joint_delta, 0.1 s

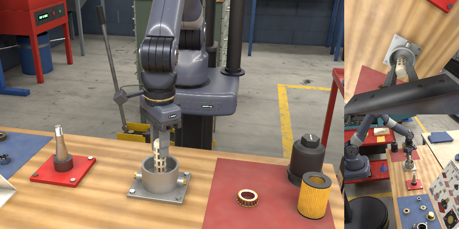R joints -2 44 82 0 53 51, 545 18 105, 1 0 -100, -75 -66 0, 27. Torso joints 515. Base. Camera 1257 191 540, -89 -18 -43, -20 98 0

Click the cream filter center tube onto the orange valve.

R499507502498492503473 B500500500
